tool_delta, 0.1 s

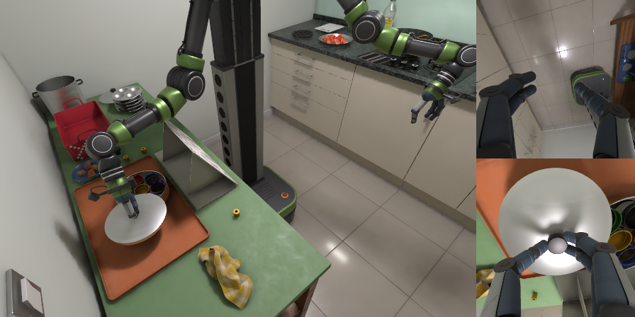R -384 652 486, -1 100 0, -50 0 87, 21, tips 0 -18 144, 12 19 146, -12 20 146. L 697 600 848, 0 100 0, -95 0 -31, 60, tips 0 39 145, 12 -38 147, -12 -38 147. Base. Camera 1627, -4 67 74, 100 6 0

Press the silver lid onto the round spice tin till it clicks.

R490536499500499477485t500526487i500477491m500477491 L500500500500500500501t500500500i500500500m500500500 B500500500
